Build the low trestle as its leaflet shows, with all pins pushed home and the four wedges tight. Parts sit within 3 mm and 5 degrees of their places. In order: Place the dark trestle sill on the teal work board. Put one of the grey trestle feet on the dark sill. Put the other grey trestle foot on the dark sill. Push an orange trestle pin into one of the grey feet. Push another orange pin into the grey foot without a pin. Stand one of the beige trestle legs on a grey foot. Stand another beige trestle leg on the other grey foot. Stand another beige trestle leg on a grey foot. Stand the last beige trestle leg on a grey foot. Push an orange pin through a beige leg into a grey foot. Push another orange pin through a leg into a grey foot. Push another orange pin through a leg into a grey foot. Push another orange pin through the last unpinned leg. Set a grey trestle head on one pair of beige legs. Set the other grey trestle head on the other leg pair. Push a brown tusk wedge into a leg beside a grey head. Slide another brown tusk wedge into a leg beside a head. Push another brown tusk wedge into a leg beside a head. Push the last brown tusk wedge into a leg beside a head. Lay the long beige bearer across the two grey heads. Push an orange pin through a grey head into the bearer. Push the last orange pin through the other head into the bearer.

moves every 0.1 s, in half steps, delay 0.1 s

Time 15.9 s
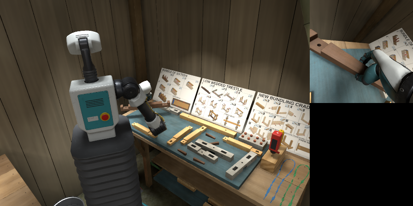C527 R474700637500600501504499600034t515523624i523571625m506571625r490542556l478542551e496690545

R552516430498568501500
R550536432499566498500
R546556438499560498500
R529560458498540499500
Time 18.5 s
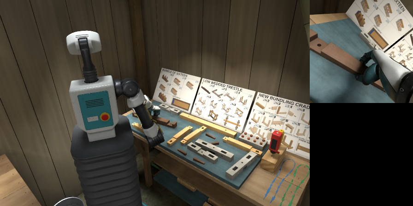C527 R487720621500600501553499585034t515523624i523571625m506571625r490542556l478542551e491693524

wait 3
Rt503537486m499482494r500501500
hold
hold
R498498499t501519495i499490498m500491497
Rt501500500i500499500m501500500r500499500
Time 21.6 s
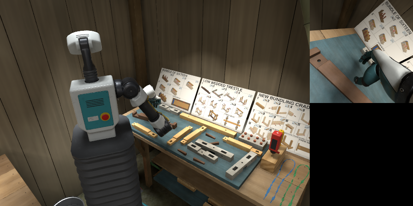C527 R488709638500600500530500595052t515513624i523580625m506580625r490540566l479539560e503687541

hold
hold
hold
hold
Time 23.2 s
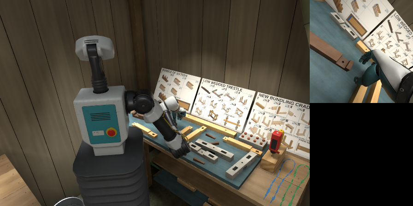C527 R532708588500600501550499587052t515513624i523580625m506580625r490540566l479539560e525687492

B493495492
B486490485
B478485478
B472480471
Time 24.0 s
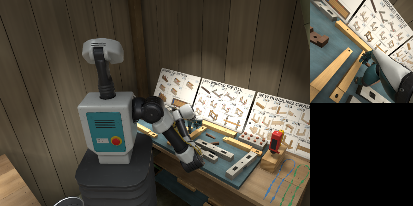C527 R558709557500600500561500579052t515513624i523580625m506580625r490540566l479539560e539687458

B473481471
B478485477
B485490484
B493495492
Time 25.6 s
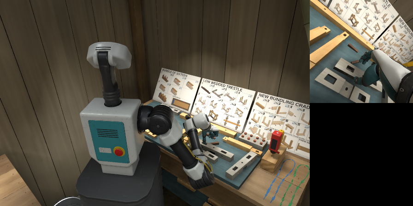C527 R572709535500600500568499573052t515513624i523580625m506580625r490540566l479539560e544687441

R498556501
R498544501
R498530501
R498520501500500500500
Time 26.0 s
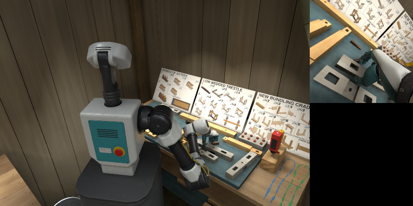C527 R572719535500600500568500573052t515513624i523580625m506580625r490540566l479539560e539690440

hold
hold
hold
Rt500505500i500495500m500495500
hold
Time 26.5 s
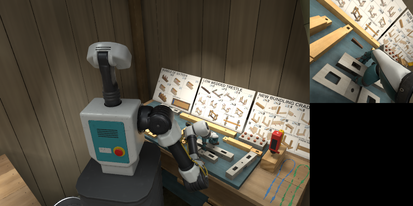C527 R572721535500600500568500573052t515513624i523580625m506580625r490540566l479539560e538690440

Rt500505500i500495500m500495500
R498498501t500504500i500495500m500495500
Rt500499500i500495500m500495500
Ri500495500m500495500
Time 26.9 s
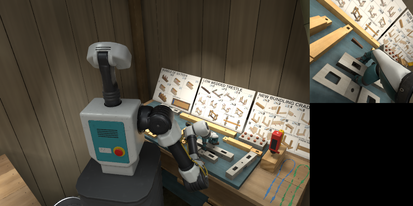C527 R572721535500600500568500573040t515518625i523573626m506573625r490540566l479539560e538690440

Ri500494500m500495500
Ri500500499m500495500
Rt500507499i500497499m500497499
Rt502523496i499490498m500492497r500500498l500500498
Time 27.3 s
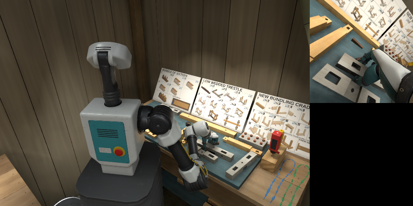C527 R572721535500600500568500573038t515516624i524569625m506568626r490540566l479539560e538690440

Rt503536490i498484496m499486494r500500497l501500497
Rt504539487i498482494m499483492r500500497
Rt504539486i498480493m499481492r500500497l501501497
Ri498479493r500500497
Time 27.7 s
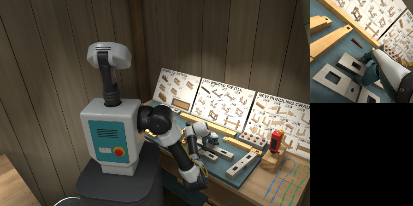C527 R572721535500600500568500573034t515519624i524568625m507568625r490540563l479539556e538690440

Rr500500497l500500498
Rr500500497l500500498
hold
Rr500501497l500501498
R498492501
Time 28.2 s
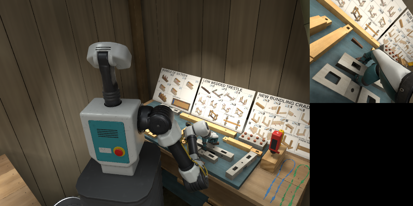C527 R572721535500600500568500573034t515519624i525568625m507568625r490540559l479540553e538690440

R498484501
R495462504500496500500r500501499l500501499
R490430509500494500500
R471424528499480498500
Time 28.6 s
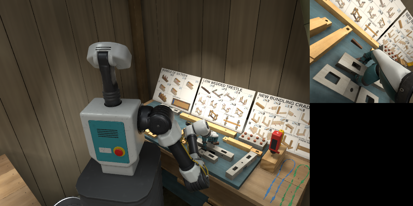C527 R571717535500600500567500574034t515519624i525568625m507568625r490542557l478541552e541689440

R442444555499456498500r499501499
R419470577499438496500
R412482588501428496500
R413486585501428496500
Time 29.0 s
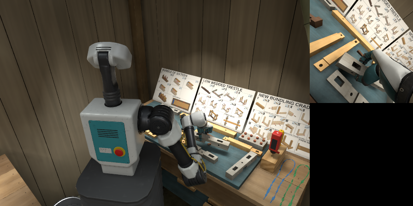C527 R560707546501600500541499591034t515519624i525568625m507568625r490542556l478542551e532693455

R416488580501428498500
R417488578501428498500
R421488576501430498500
R419488577501428496500
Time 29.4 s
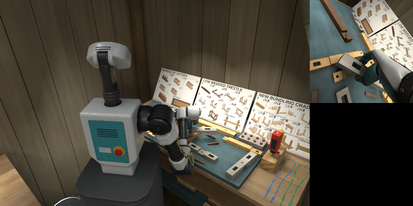C527 R544706562503600502494499600034t515519624i525568625m507568625r490542556l478542551e523692472

R419488577501428496500
R417486578501430498500
R415486578501430498500
R414488581501430498500
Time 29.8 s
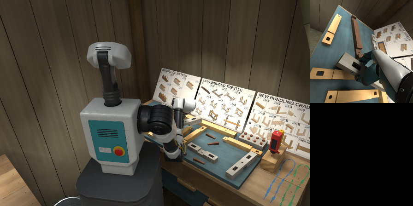C527 R528704578504600503448499585034t515519624i525568625m507568625r490542556l478542551e515685491

R412494583503430497500
R429508568503444497500
R455526539501466498500
R481532512502486499500
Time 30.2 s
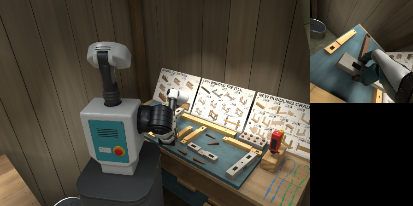C527 R513705593504600505417500556034t515519624i525568625m507568625r490542556l478542551e509674506

R494524500
R499512496502500499500
hold
hold
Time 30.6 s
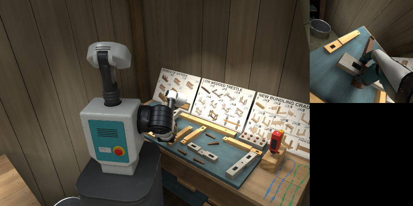C527 R512710593503600506415500553034t515519624i525568625m507568625r490542556l478542551e509674506

hold
hold
Rt505539486i496479493
hold
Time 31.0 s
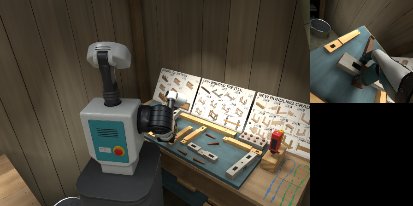C527 R512710593504600506416500554034t515519624i525568625m507568625r490542556l478542551e509674506

hold
hold
hold
R499496496
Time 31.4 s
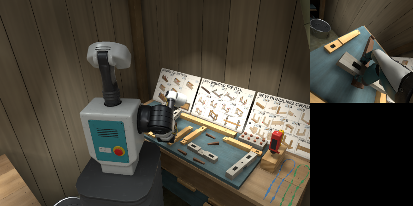C527 R512710593504600506416500554034t516519624i523568625m507568625r490542556l478542551e509674506

hold
hold
R498494499
hold
hold
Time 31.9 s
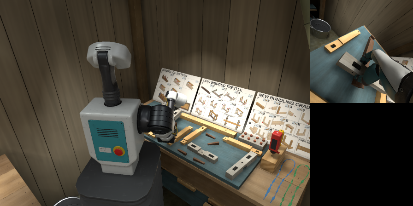C527 R512710593504600506416500554034t516519624i523568625m507568625r490542556l478542551e509674506

R498498499
R497502497
R497506497
R497508497500498500500t503539486
R496508499
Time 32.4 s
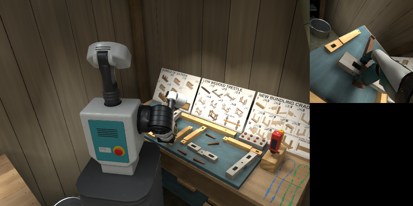C527 R512712593504600506416500554034t516519624i523568625m507568625r490542556l478542551e509675506

R498508499502498499500
R498508499
R497510497502498499500
R497508497
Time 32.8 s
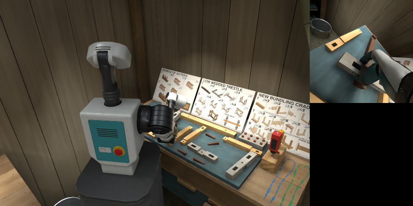C527 R512714593503600506415500552034t516519624i523568625m507568625r490542556l478542551e509675505

R497508497
R498508499
R498510499
R498508499t502538487
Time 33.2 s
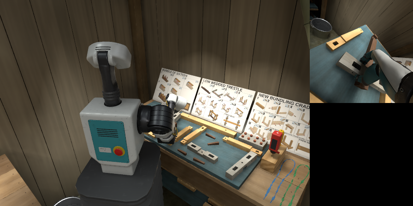C527 R512717593503600506415499552034t516519624i523568625m507568625r490542556l478542551e509675505

R498508499
R498510499
R498494499
hold
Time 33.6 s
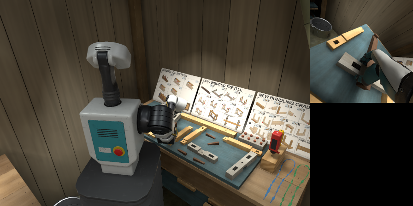C527 R512719593503600506415499552034t516519624i523568625m507568625r490542556l478542551e509675505

R498486499
hold
hold
hold
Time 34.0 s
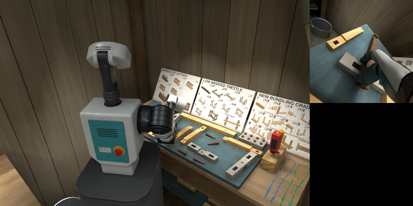C527 R512718593503600506415499552034t516519624i523568625m507568625r490542556l478542551e509675505

hold
R498496499499498498500
hold
R498500499
R498504499
R498508499
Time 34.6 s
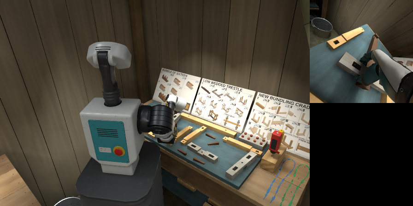C527 R512718593504600506414500551034t516519624i523568625m507568625r490542556l478542551e509675505

R499510498
R499510498t501539487m499482493
R498508499
R498504499
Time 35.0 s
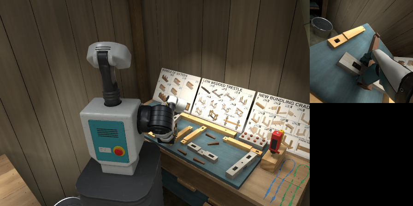C527 R512721593504600506414500551034t515519624i523568625m507568626r490542556l478542551e509675505

hold
hold
hold
R498496499
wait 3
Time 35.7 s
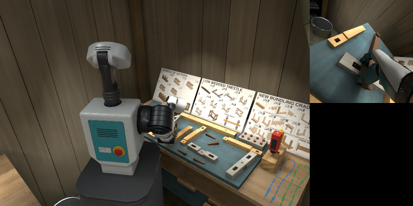C527 R512721593504600506414500551034t515519625i523567625m506568626r490542556l478542551e509675505

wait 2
Rt502538488i498480494m499483493
Rt500519496i499490497m499492497
R498498499t500499500i500501500m500501500
Rt500498500i500502500m500502500
Rt500496500i500504500m501504500
Rt500492499i500512500m500513499r500499502l500499502
Rt500494500m500511500r500499504l501497503
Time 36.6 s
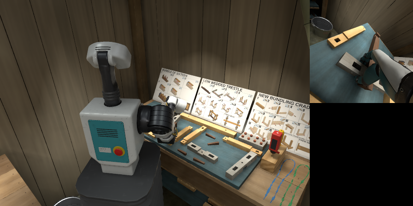C527 R512721593504600506414500551042t515514625i523571625m507571626r490542556l478541551e509675505

Rt500499500i500507500r501497505l501498505
Rt500502500m500501500r500499506
Rt500503500
Rr500501503l500500502
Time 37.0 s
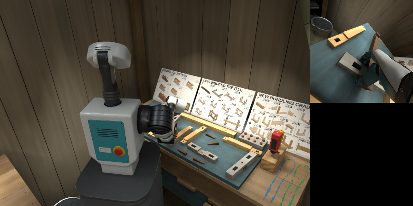C527 R512721593504600506414500551054t515512624i523581625m506581626r490540563l479539556e509675505

Rr500500502
Ri501500500r500500502l500500502
hold
R498494499
R498488499
R498476499
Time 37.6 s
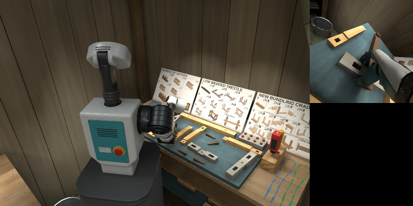C527 R512721593504600506414500551053t515513624i524580625m506580625r490540566l478539559e509675505

R498456499
R506440494
R539438471498502501500
R576448448498504501500
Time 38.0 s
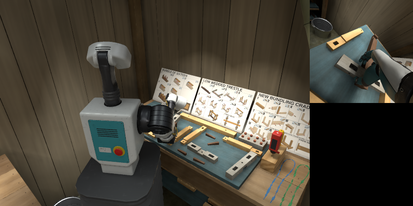C527 R513712592504600506414500551053t515513624i524580625m506580625r490540566l478539559e511675505

R604466431497506503500
R614480421497506503500
R618486420497506503500
R616486421497506503500
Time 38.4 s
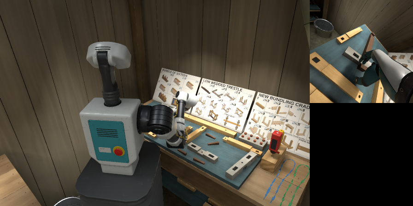C527 R533707579503600505416500555053t515513624i524580625m506580625r490540566l478539559e529679493

R616486421496506501500
R617486418496506501500
R617486418497506503500
R616486421497506503500
